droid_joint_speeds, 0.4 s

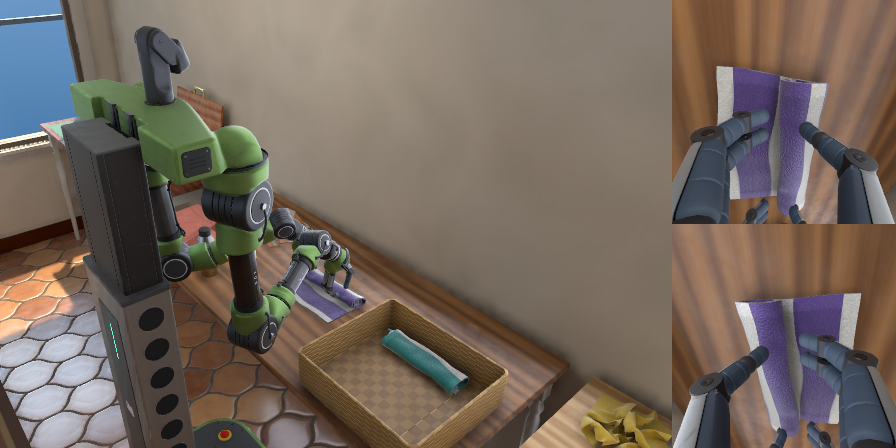R joints -23 -3 113 -19 -66 -156, 508 -83 866, 14 0 -99, -99 1 -14, 33, tips 0 -25 145, 12 25 147, -12 25 147. L joints -25 -3 113 -20 -66 -155, 502 74 865, 14 0 -99, 99 0 14, 33, tips 0 25 146, 12 -24 147, -12 -24 147. Torso joints 629. Base. Camera -475 -1191 1920, 57 66 -48, 76 -65 1

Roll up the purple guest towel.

[0.16, 0.47, -0.46, 0.26, -0.39, -0.20, 0.74, 0.000, 0.000, 0.000, 0.000, 0.000, 0.000, 0.000, 0.000, 0.000, 0.17, 0.47, -0.45, 0.28, -0.39, -0.21, 0.74, 0.000, 0.000, 0.000, 0.000, 0.000, 0.000, 0.000, 0.000, 0.000, 0.000, 0.000, 0.000, 0.000]
